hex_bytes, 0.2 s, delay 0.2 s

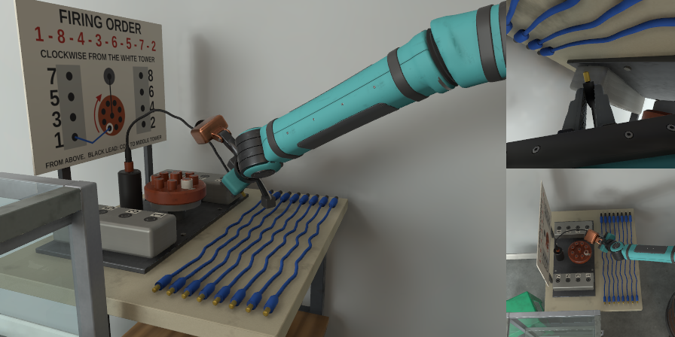R -35 268 984, -21 52 83, -71 50 -50, 13. Camera 1142, 0 22 97, 100 0 0

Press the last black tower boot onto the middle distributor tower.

69891F6F5787751963FEF
